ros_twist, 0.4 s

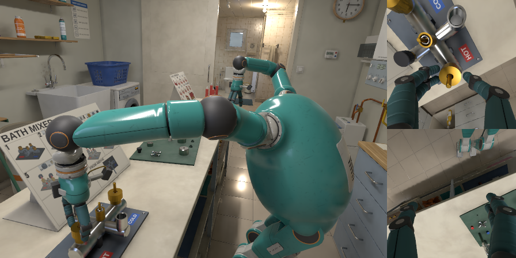R 345 -239 201, 0 -1 -100, 4 100 -1, 126, tips 0 -75 146, 12 74 147, -12 74 147. L 298 731 95, 3 -2 -100, -96 29 -3, 43, tips 0 31 145, 12 -30 147, -12 -30 147. Base. Camera -151 974 501, 50 -80 -33, -84 -54 5

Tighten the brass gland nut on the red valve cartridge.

right_twist: {linear: {x: 0.000, y: 0.000, z: 0.000}, angular: {x: 0.00, y: 0.00, z: 0.00}}
right_gripper: {position: 0.126}
right_thumb: {thumb_x: 0.000, thumb_y: 0.000, thumb_z: 0.000}
right_index: {index_x: 0.000, index_y: 0.000, index_z: 0.000}
right_middle: {middle_x: 0.000, middle_y: 0.000, middle_z: 0.000}
left_twist: {linear: {x: -0.002, y: -0.002, z: 0.002}, angular: {x: 0.00, y: 0.01, z: 1.46}}
left_gripper: {position: 0.043}
left_thumb: {thumb_x: 0.000, thumb_y: 0.000, thumb_z: 0.000}
left_index: {index_x: 0.000, index_y: 0.000, index_z: 0.000}
left_middle: {middle_x: 0.000, middle_y: 0.000, middle_z: 0.000}
cmd_vel: {linear: {x: 0.000, y: 0.000}, angular: {z: 0.000}}
